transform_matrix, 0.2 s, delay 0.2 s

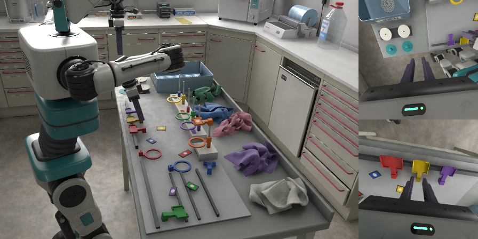R 359 23 42, 25 -7 -96, 30 95 1, 29. L 400 329 255, 0 0 -100, -31 -95 0, 24. Base. Camera -183 -1126 738, 48 73 -49, 85 -53 3
right matrix: -0.918 0.305 0.253 0.359 0.295 0.952 -0.074 0.023 -0.263 0.007 -0.965 0.042; gripper: 0.029
left matrix: 0.951 -0.310 0.002 0.400 -0.310 -0.951 0.002 0.329 0.001 -0.003 -1.000 0.255; gripper: 0.024
base: 0.000 0.000 0.000

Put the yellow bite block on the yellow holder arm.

right matrix: -0.919 0.304 0.253 0.359 0.295 0.953 -0.072 0.023 -0.263 0.008 -0.965 0.031
